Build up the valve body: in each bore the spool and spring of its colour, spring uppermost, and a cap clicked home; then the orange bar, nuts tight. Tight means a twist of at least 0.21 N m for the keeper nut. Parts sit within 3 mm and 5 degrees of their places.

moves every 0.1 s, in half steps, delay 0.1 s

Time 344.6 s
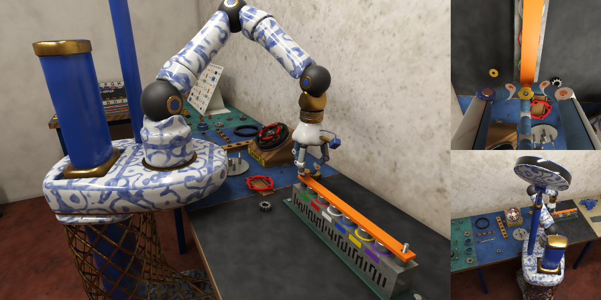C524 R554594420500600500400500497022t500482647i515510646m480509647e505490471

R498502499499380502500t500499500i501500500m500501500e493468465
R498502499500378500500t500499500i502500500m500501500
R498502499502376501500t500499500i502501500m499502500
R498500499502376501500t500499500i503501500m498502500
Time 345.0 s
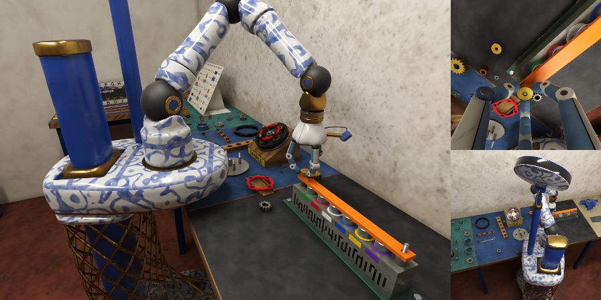C524 R554594420500600500438500422027t500479647i516510646m479511647e503483462

R498500499500378500500t500495499i505503500m496503500e492476461
R498500499500378500500t500494498i506503500
R500498500499378502500t500494498m498502499
R500498500501380502500t500497499m500501499
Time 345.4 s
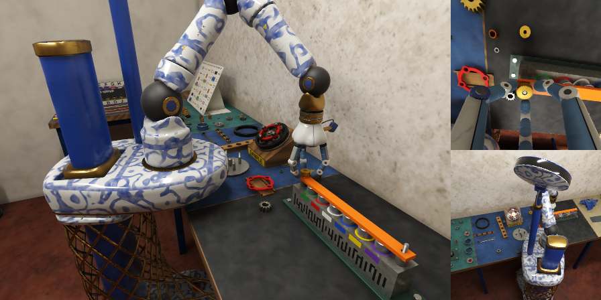C524 R553594420500600500521500402037t500473646i522513646m476513647e502478453

R500500500502380501500t500500501
R500500500502380501500t500501501i501500500
R500498500502380501500e497488466
R500498500502380501500
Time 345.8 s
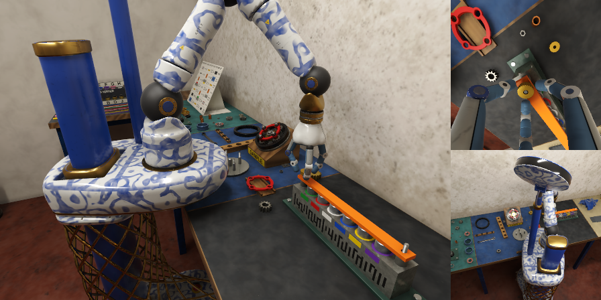C524 R553594420500600500582500443038t500473647i523514646m476514646e501475446

R500500500502380501500
R501500498500378500500
R500500500500378500500
R499500502502380501500
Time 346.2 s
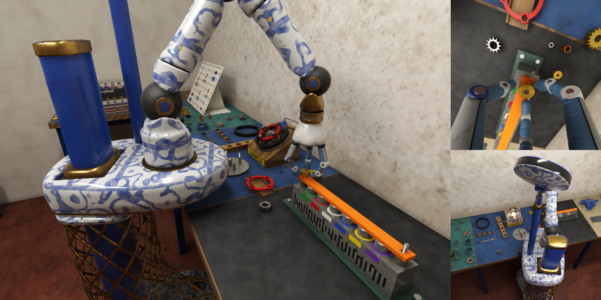C524 R553594420500600500593500537038t500473647i523514646m476514646e500473437

R500500500502380501500
R501498498502380501500e499496475
R500498500500380500500
R499500502500378500500
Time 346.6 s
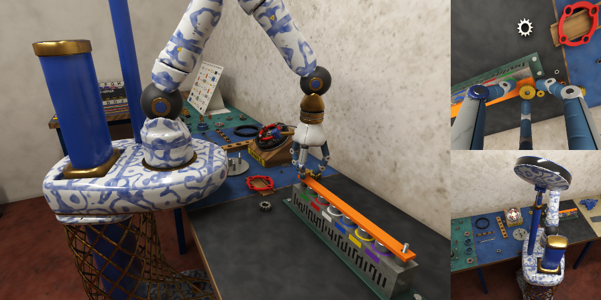C524 R553594420500600500531500595038t500473647i523514646m476514646e500472431

R500500500500380500500
R501500498502380501500
R500498500502380501500
R498500499502380499500t500503500i498499500m502499500
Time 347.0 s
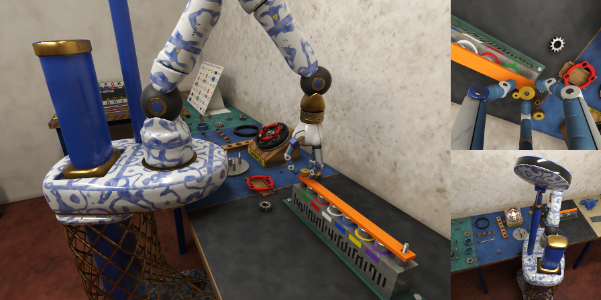C524 R553594420500600500447500585038t500473647i523514646m476514646e499472424

R500500500502380499500t500505500i496498500m504498500e496500476
R500500500501388498500t500505500
R500498500500428500500t500505500i496498500m504498500
R500498500500472500500t500505500i496498500m504497500
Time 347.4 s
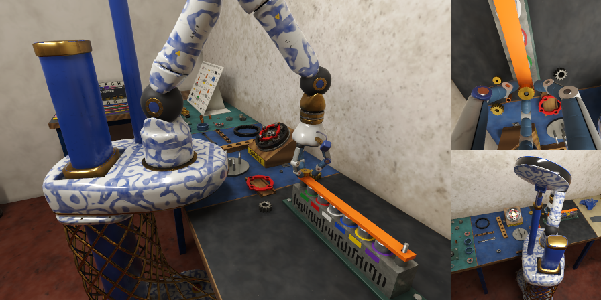C524 R553594419500600500405500530030t500477647i520512646m480512646e499472421

R500500500t500505500i496498500m504497500
Rt500505500i496497500m500500499
R498500499500510500500t500501499i500499499m502499499
R498500499500550500500t500505497i495497497m507496496
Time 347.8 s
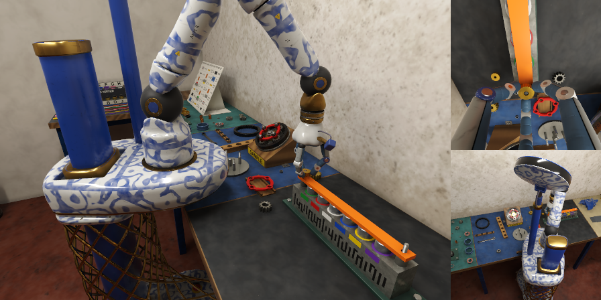C524 R553594419500600500404500527025t500481647i517510647m480512647e499472420

R500500500500592500500t500508496i491495495m512493495
R500500500499616502500t500509496i490496496m512492495
R500500500499620502500t500509496i489495495m512491495
R500500500498620501500t500510496i487495494m512491494
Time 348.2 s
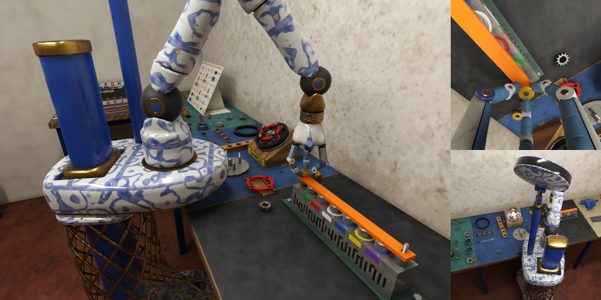C524 R553594420500600500439500579023t500482646i517509646m483511646e499472423

R500498500498622499500m513490493
R500500500498622499500i486494493
R501500498498620499500t500510495
R502500499499620502500m512490493
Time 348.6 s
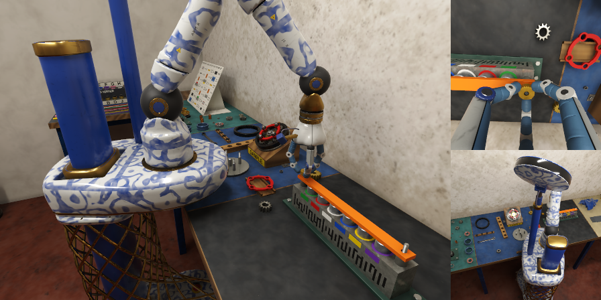C524 R553594420500600500532500595022t500482646i517509646m483511646e499472430

R502500499499620502500
R502500499498622499500
R502500499498620499500i485496494m511490494
R501500498498620499500
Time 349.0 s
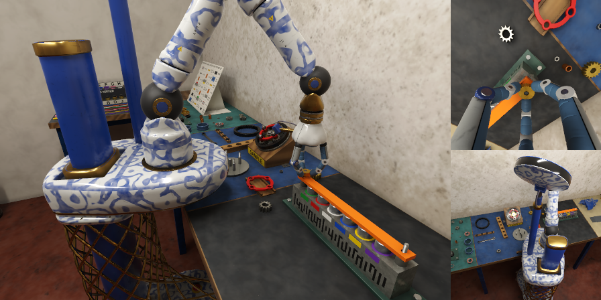C524 R553594420500600500593500536022t500482646i517508646m483511646e500473436

R501500496498620499500
R501500496498622499500e506510539
R501500496498622499500
R501500496498622499500
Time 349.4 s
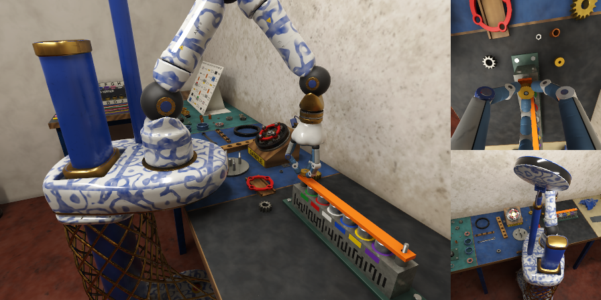C524 R553594421500600500588500452022t500481646i517509646m483510646e501475444

R501500496498620499500
R501500496498620499500
R499500496498622499500e505520543
R499500496498622499500
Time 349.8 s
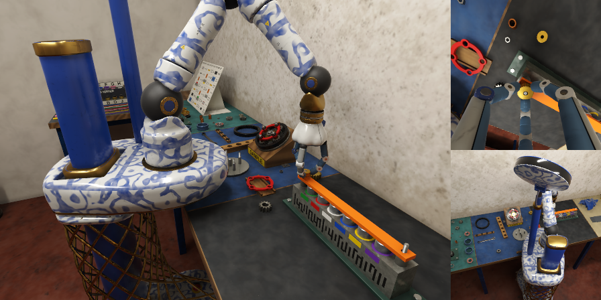C524 R554594421500600500520500402022t500481646i516508646m482509646e502478452

R499500496498622499500
R499500496498620499500
R499500498498620499500e508528548
R499500498498622499500
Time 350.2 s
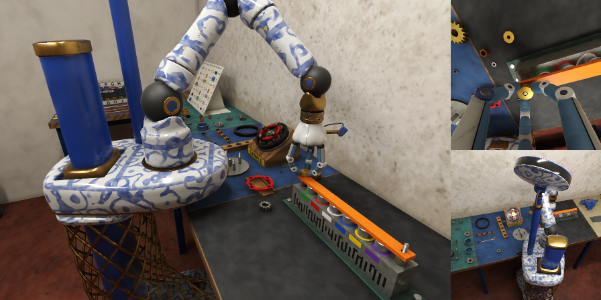C524 R554594421500600500437500422022t500481646i515509646m481509646e503483461

R499500498498620499500
R499500498499622498500
R499500498499614498500e505536541
R498500499500572500500
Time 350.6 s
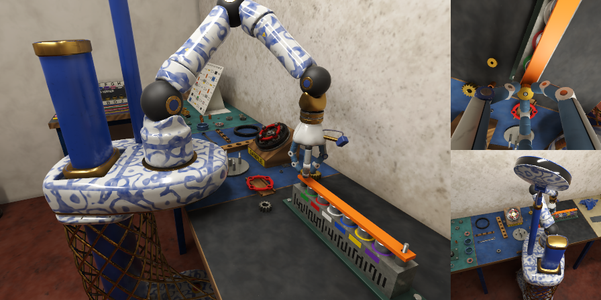C524 R553594420501600500400501496022t500481646i515510646m481509646e505489470

R500500500500528500500t500512495i489495494m514492493
Rt500510496i491496495m512494494
Rt500508497i493497497m510495496
R500500500499492502500t500506498i494498498m508496497
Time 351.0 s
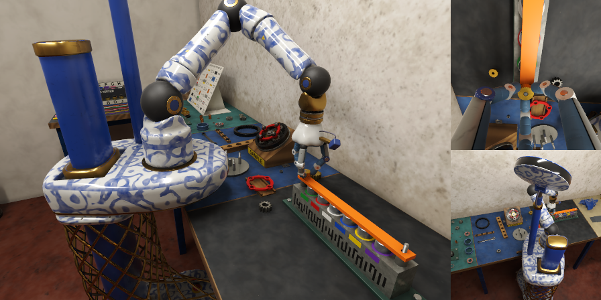C524 R554594420500600500400500509022t500482646i515510646m481509646e505491471

R498500499499452502500t500502499i498499499m503498499
R498500499500406500500t500499500i500499500m499500500
R498500499502384501500i501500500m499501500
R500500500502380501500t500499500i502501500m499501500
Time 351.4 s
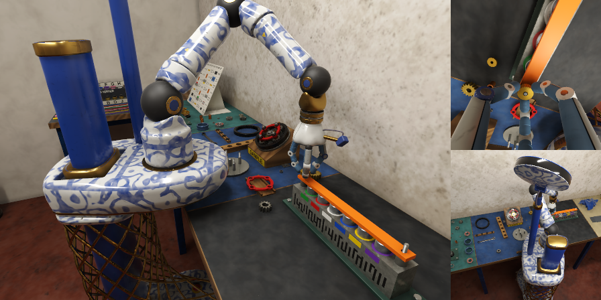C524 R553594420500600500411500455026t500479647i516510646m479509647e504486465

R500500500500380500500t500499499m498502500e494472461
R500498500500378500500t500495499i505503500m496503500
R500498500499378502500t500494499i505503500m497503500
R501498498502380501500t500495500i505502500m499502500
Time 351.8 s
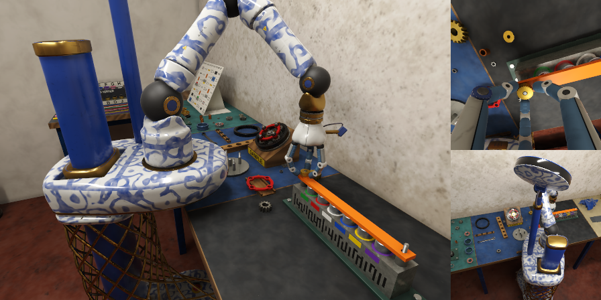C524 R553594420500600500477500403034t500475646i520513646m476512647e503480457

R500500500502380501500
R500500500502380501500t500500501
R500498500502380501500e495486465
R500498500502378501500
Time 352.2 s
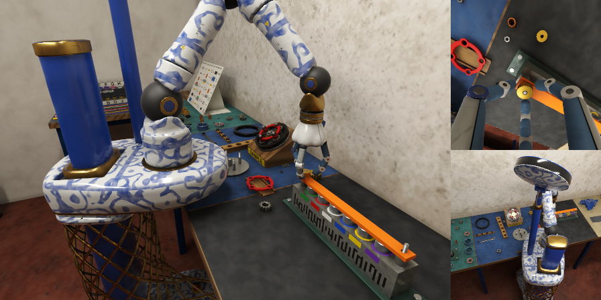C524 R554594420500600500559500420038t500473647i523513646m476513647e501476448

R498500499500378500500
R501500498500380500500
R500498500501380502500
R500498500501378502500
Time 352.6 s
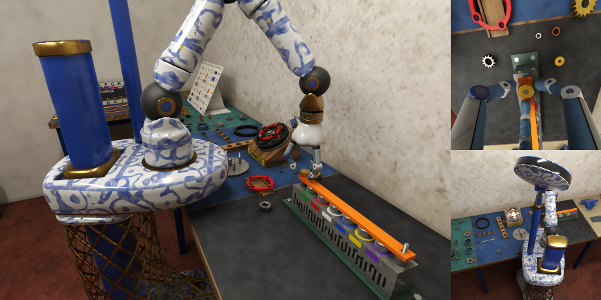C524 R553594420500600500600500494037t500473647i523513646m477513647e501474440

R500500500502378501500
R500500500502380501500
R500498500502380501500e497494474
R500498500502380499500
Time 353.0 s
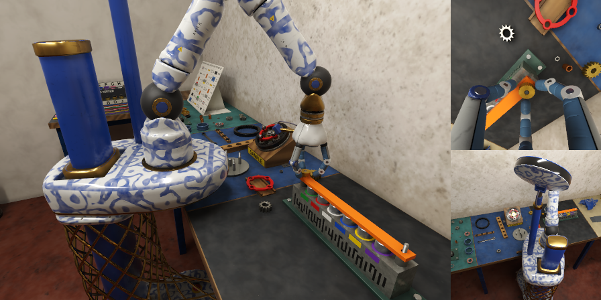C524 R553594420500600500569500573037t500473647i523513646m477513647e500472433

R500500500502380499500
R498500499500380500500
R500500500500380500500
R500498500500380500500
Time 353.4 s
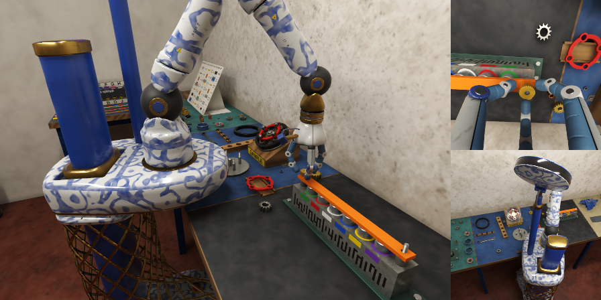C524 R553594420500600500488500599037t500473647i523513646m477513647e499472427

R500498500502380501500e497500474
R500498500502378501500t500504500i499499501m503499500
R500500500502378499500t500506500i497498501m505498500
R500500500502388499500t500506500
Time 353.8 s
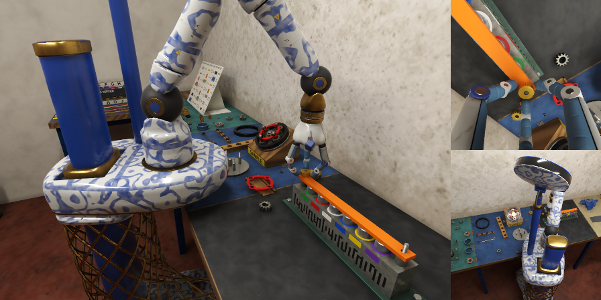C524 R553594420500600500416500554033t500476647i522513647m479512647e499472421

R498500499501430498500t500506500i495497500m505497500
R500500500500472500500t500506500i495497500m505497500
Rt500503500i495497500m501500500
Rt500500499i495497499m500500499
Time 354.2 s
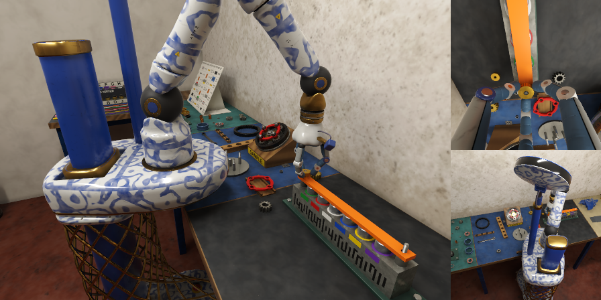C524 R554594419500600500403500525025t500481648i518510647m481511648e499472418

R498500499500510500500t500505498i496498498m506496497
R500500500500550500500t500509496i492495495m512493495
R500500500500592500500t500511496i491495495m514492494
R500500500498616499500i490495495e503498534
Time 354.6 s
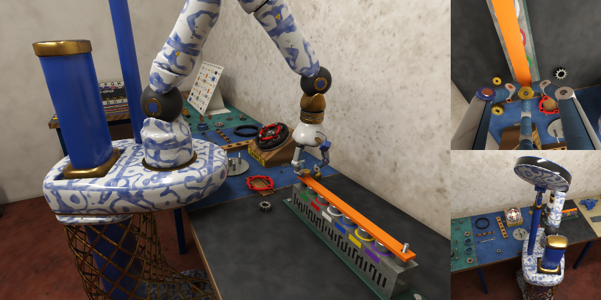C524 R553594420500600500417500555023t500482647i517509647m482511647e499472420

R500500500498622501500t500511495i487494494m513490493
R500500500499620502500t500512495i486494493m514489493
R501502498500620500500i485494493
R501502498498622499500m514488493
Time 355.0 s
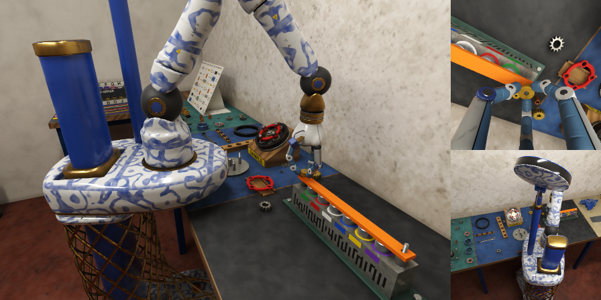C524 R553594420500600501489499599022t500483647i517509647m483512647e499472427

R502502501498620501500
R502502501498622501500m513487492
R502502499498620499500e505506536
R502502499498620499500
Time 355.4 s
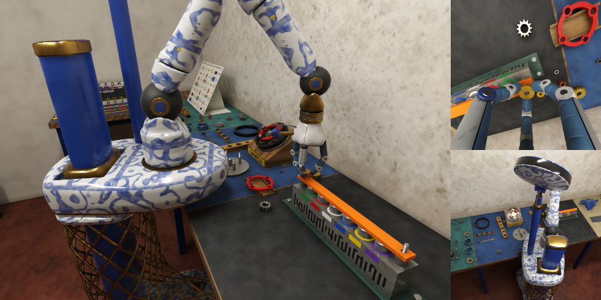C524 R553594420500600500569500572022t500482647i518509647m484511647e500472433

R502502499500620500500
R503502497500622500500i484495492
R503502497498622499500
R503502497498620499500
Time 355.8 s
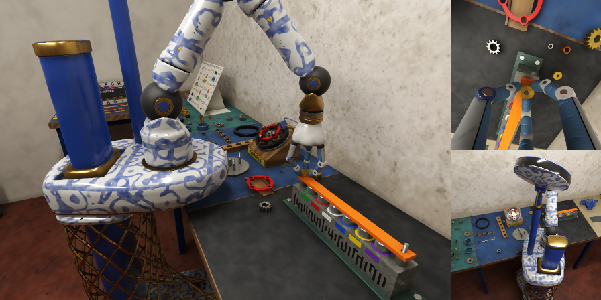C524 R553594420500600500600500493022t500482647i518508646m484511646e501474440

R503502497498620499500t500513494i483496493m512488493e505512541
R502502494498620499500
R501502496498620499500
R502502494498622499500
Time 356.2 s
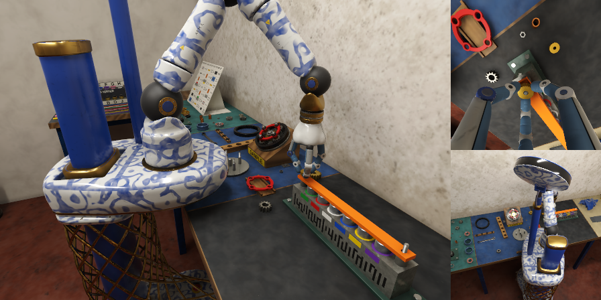C524 R554594421500600500559500419022t500481647i516508646m482509647e501476448

R499502496498622499500
R499502496498620499500i486496494e506522547
R499502496498620499500
R499502496498622499500
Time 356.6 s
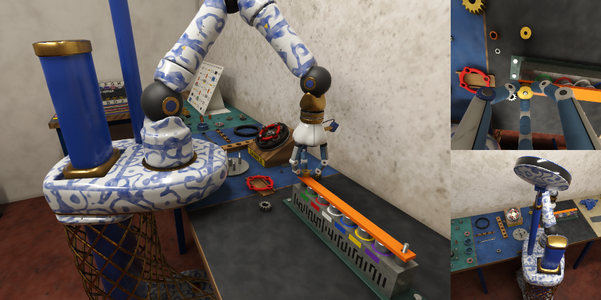C524 R554594421500600501476501403022t500481647i516509646m482509647e503480457

R499502496498622499500
R499502498498622499500
R499502498498620499500
R499502498498620499500e508538548
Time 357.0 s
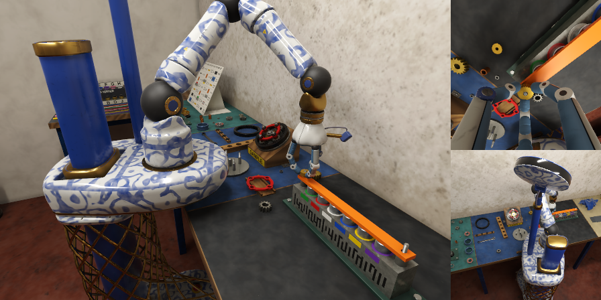C524 R554594420500600501410501456022t500482647i515510646m481509647e504486465

R498502499498612499500i488494494
R500502500498572499500
hold
Ri488493493m516490492
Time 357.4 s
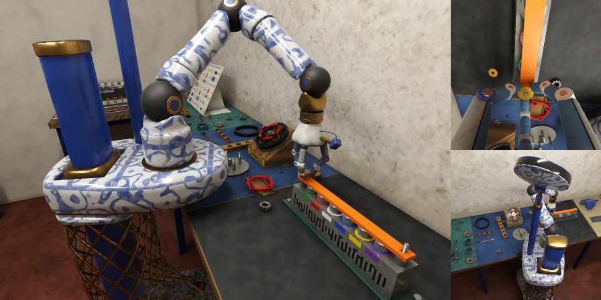C524 R554594420500600500400500508022t500482647i515510646m481509647e505491471

R500502500500500500500
R500502500500492500500t500510496i491494496m512492495
R500502500499454502500t500503499i497498499m504497499
R500502500499410502500t500499500i501500500m499500500
R498502499501388502500t500499500i501501500
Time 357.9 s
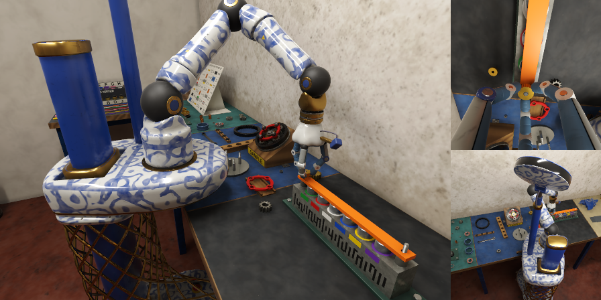C524 R554594420500600500401500488023t500482647i516511647m480510647e504488468

R498502499502382501500t500498500i502501500m499501500e496470462
R498500499502382501500t500498500i502501500m498502500
R498498499500384500500t500495499i505502500m496504499
R500498500500384500500t500493499i506502500
